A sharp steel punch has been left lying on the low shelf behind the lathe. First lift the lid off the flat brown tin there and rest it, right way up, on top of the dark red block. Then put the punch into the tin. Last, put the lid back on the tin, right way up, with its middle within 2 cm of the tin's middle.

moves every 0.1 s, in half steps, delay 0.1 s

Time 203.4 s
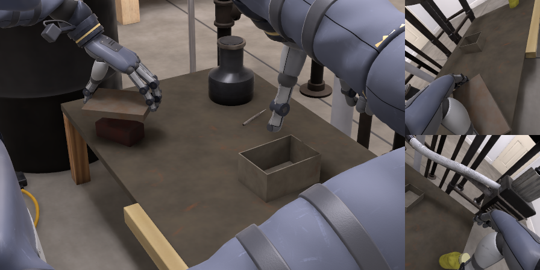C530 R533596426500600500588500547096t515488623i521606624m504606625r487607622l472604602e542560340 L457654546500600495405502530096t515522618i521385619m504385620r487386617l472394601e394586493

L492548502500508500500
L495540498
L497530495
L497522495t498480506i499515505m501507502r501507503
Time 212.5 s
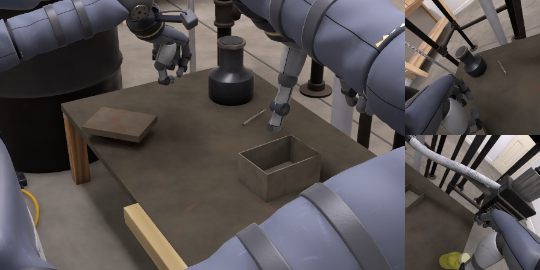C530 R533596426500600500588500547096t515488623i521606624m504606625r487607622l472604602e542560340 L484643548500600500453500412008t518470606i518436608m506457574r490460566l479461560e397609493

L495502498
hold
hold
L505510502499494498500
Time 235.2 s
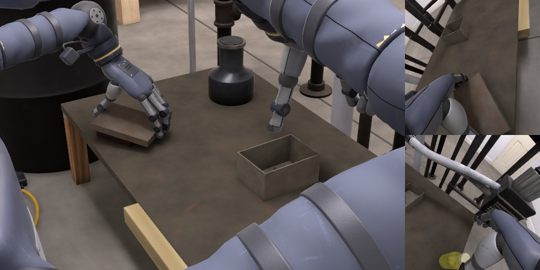C530 R533596426500600500588500547096t515488623i521606624m504606625r487607622l472604602e543560340 L461665545488599508407486535096t515527616i521383618m504384620r487385617l472389598e394611492

Lt500482506i499510502m500501497r500502501l500499499
Lt501479508i499511504m500504501r500503501
Lt501480507i500515506m500508504r500505502l500501501
Lt500479507i500516507m500508504r500506502l500504503
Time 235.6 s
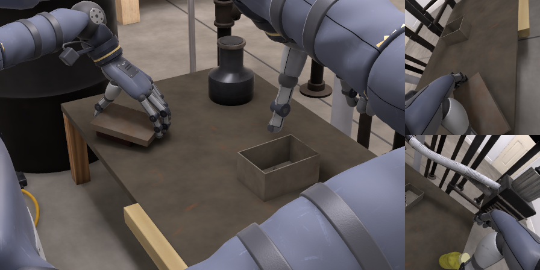C530 R533596426500600500588500547096t515488623i521606624m504606625r487607622l472604602e543560340 L461665545488599508407486535096t516522618i521384617m504384618r487384617l472388597e394611492

Lt500478506
Lt499477506i500516506l500503502
Lr501503501
L496496497499500498500
L495488498497500495500
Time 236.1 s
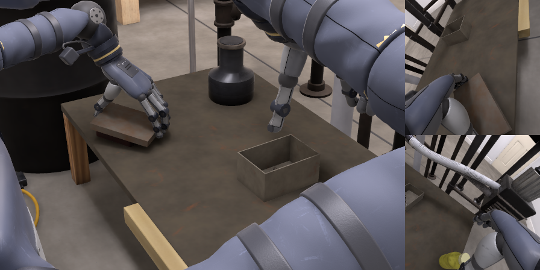C530 R533596426500600500588500547096t515488623i521606624m504606625r487607622l472604602e543560340 L461665545489599507407487535096t516521618i521384618m504385620r488385617l472393600e394611492

L494480496496500491500
L494476496493500490500t498479506i500517506m500508502r500504502
L494476496491500486500
L494478496493498486500
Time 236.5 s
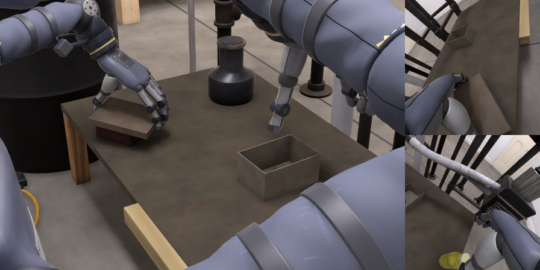C530 R533596426500600500588500547096t515488623i521606624m504606625r487607622l472604602e543560340 L461660545495600503407494535096t516521618i521384619m504385620r488385617l472393600e393610492

L494486496496498491500t498479506r500506502
L494496496
hold
hold
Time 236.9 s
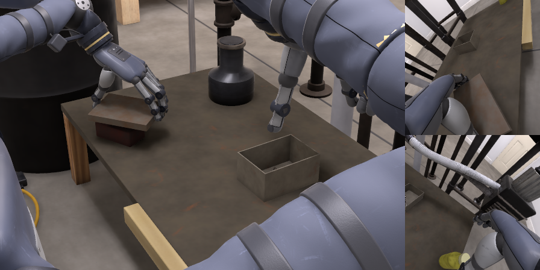C530 R533596426500600500588500547096t515488623i521606624m504606625r487607622l472604602e543560340 L461658545500600500406500535096t515522618i521385619m504386620r488385617l472393600e392609491

L513492485500496500500
L530482475500490500500
L547474464500482500500
L564470457500476500500
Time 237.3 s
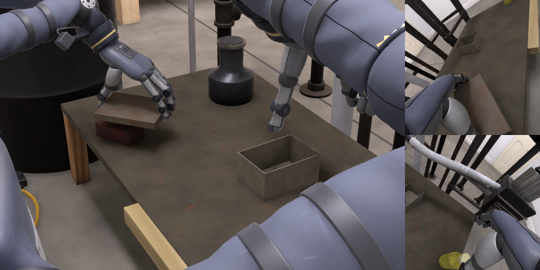C530 R533596426500600500588500547096t515488623i521606624m504606625r487607622l472604602e543560340 L467654541500600500404500528096t515522618i521385619m504386620r488385617l472393600e391607491

L576476449500472500500
L581482447502466499500
L584490447501464497500
L585494447501462497500
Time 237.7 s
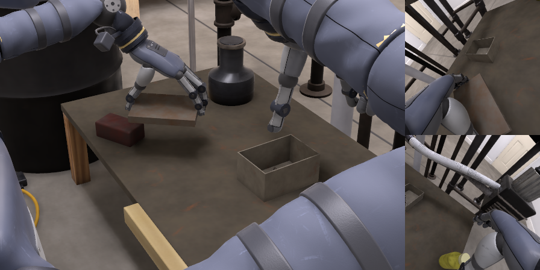C530 R533596426500600500588500547096t515488623i521606624m504606625r487607622l472604602e543560340 L485650531499600501400499505096t515522618i521385619m504386620r487385617l472393600e392608492

L585496447499462498500
L585494447499462498500
L585494447501462497500
L585496447502464499500
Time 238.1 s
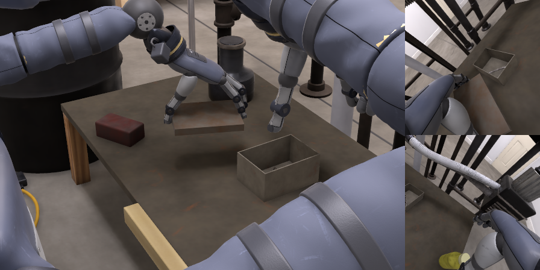C530 R533596426500600500588500547096t515488623i521606624m504606625r487607622l472604602e543560340 L504649519500600500403500477096t515522618i521385619m504386620r487385617l472393600e403616493

L585500447505466497500t497479506m501507502
L585506445509468496500
L578510446514474493500
L570512452518480491500e581534484
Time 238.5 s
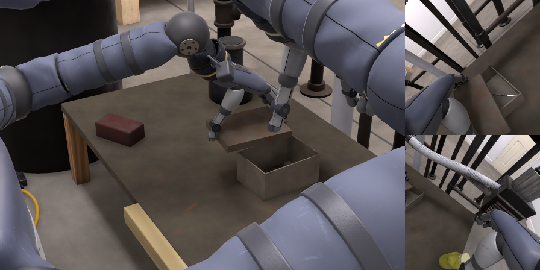C530 R533596426500600500588500547096t515488623i521606624m504606625r487607622l472604602e543560340 L523650508502600507411505455096t514522618i522385619m504386620r488385617l472393600e420624492

L553510462516486492500
L536506474511492495500
L518504487505496497500
hold
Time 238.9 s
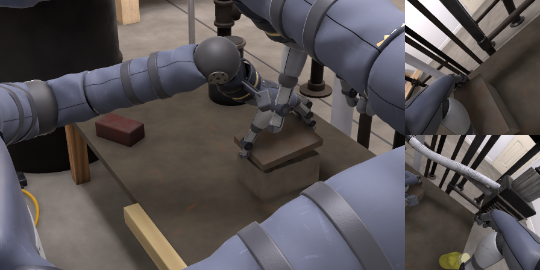C530 R533596426500600500588500547096t515488623i521606624m504606625r487607622l472604602e543560340 L532651502505599515415512449096t514522618i522385619m504386620r488385617l472393600e429628490

hold
Lt499479506i499516505
hold
hold
L497510499
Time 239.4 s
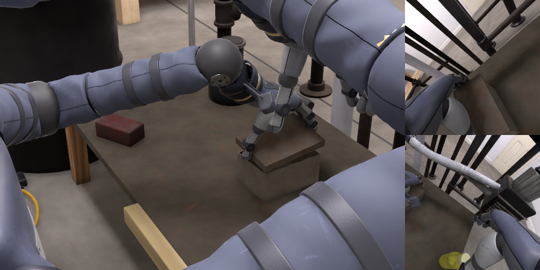C530 R533596426500600500588500547096t515488623i521606624m504606625r487607622l472604602e543560340 L532651502505599515415512450096t514522618i521385619m504386620r488385617l472393600e429628490

L497520499503498501500
L496522502
L498514505
L501508511
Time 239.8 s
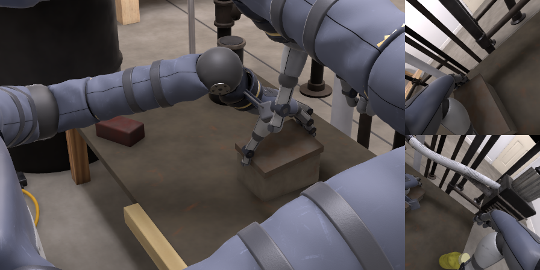C530 R533596426500600500588500547096t515488623i521606624m504606625r487607622l472604602e543560340 L531655503504599516415512449096t514522618i521385619m504386620r488385617l472393600e428629489

L501504513t500480506
L502502510497500499500
L502502508493500499500
L501504506489500501500
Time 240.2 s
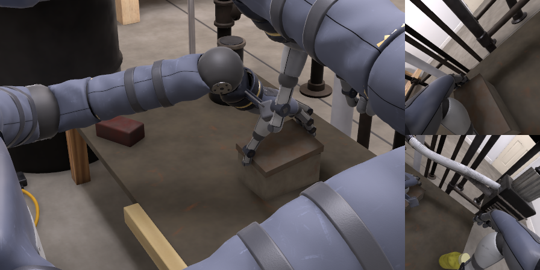C530 R533596426500600500588500547096t515488623i521606624m504606625r487607622l472604602e543560340 L532656505504599515415512449096t515522618i521385619m504386620r488386617l472393600e428629489

L498508505487500501500
L497510504485500501500
L497510504485500501500
L499508503487500500500
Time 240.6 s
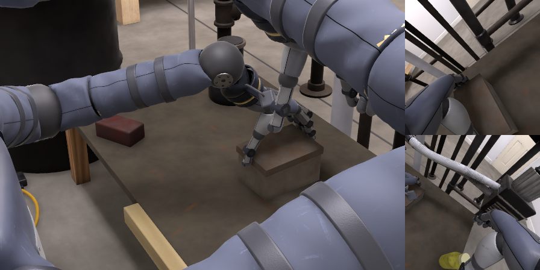C530 R533596426500600500588500547096t515488623i521606624m504606625r487607622l472604602e543560340 L532658506503600503415505448096t516522618i521385619m504386620r488386617l472393600e429629489

L498508501491498500500
L497512499
L500516500498500501500
Lt497480505
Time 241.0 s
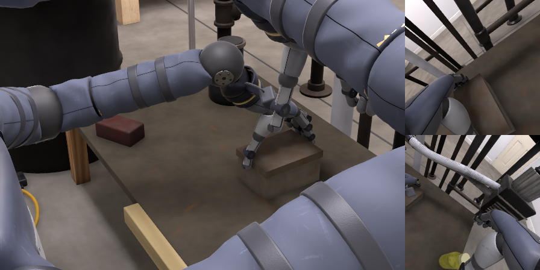C530 R533596426500600500588500547096t515488623i521606624m504606625r487607622l472604602e543560340 L532660506503600499415502447096t516522618i521385619m504386620r488386617l472393600e429629489

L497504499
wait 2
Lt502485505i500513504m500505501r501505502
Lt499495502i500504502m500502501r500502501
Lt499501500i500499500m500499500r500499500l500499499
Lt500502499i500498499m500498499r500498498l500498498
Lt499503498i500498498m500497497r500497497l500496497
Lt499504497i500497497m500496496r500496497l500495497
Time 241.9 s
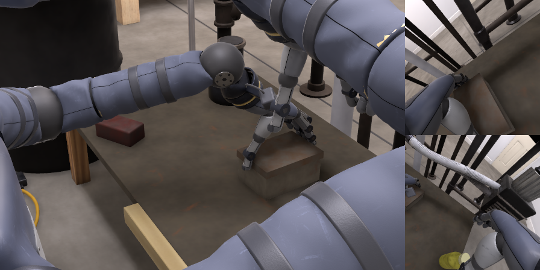C530 R533596426500600500588500547096t515488623i521606624m504606625r487607622l472604602e543560340 L532660506503600499415502448096t516524617i521382617m504383619r488383616l472392599e429630489

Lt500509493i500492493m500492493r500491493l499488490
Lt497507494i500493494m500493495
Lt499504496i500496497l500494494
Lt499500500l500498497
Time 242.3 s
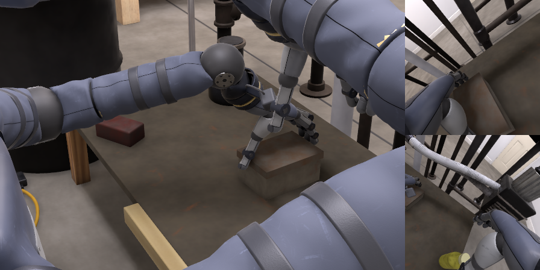C530 R533596426500600500588500547096t515488623i521606624m504606625r487607622l472604602e543560340 L532660506503600499415502447096t516532611i522376612m504376613r488376610l471381591e429630489

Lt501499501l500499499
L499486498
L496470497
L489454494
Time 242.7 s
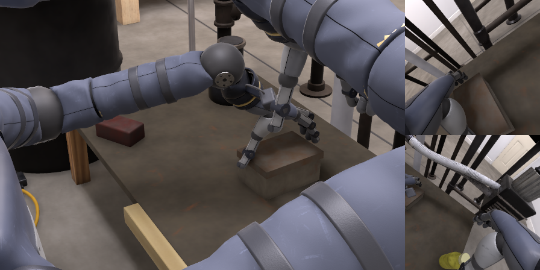C530 R533596426500600500588500547096t515488623i521606624m504606625r487607622l472604602e543560340 L532659506503600499415502447096t515532611i522375611m504375613r488374609l471378588e429629489

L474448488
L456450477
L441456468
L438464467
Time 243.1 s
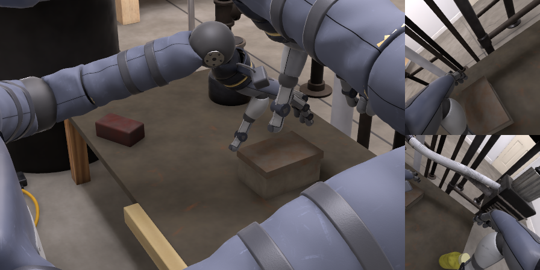C530 R533596426500600500588500547096t515488623i521606624m504606625r487607622l472604602e543560340 L525648502503600499415502447096t515532611i522375611m504375613r488374609l471379588e422625491

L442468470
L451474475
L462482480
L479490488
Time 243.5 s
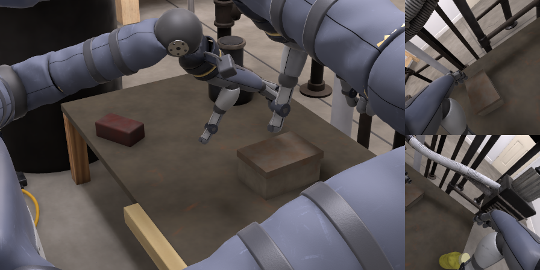C530 R533596426500600500588500547096t515488623i521606624m504606625r487607622l472604602e543560340 L514641496503600499415502447096t515532611i522375611m504375613r488374609l471379588e413621493

hold
hold
L498502501
hold
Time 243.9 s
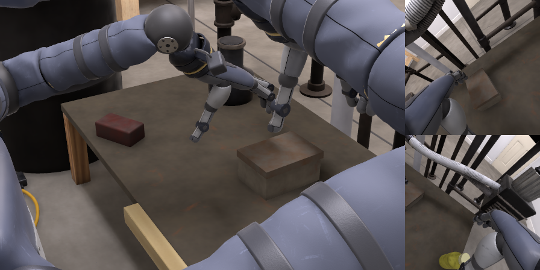C530 R533596426500600500588500547096t515488623i521606624m504606625r487607622l472604602e543560340 L512640495503600499415502447096t515532611i522375611m504375613r488374609l471379588e412620493

hold
hold
hold
L498500501
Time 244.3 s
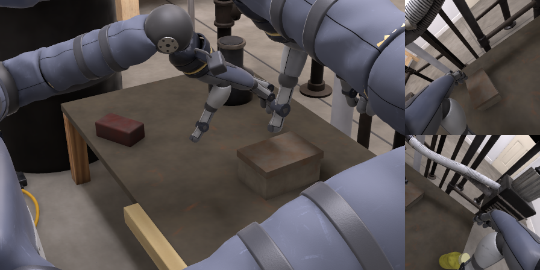C530 R533596426500600500588500547096t515488623i521606624m504606625r487607622l472604602e543560340 L512640495503600499415502447096t515532611i522375611m504375613r488374609l471379588e412620493

hold
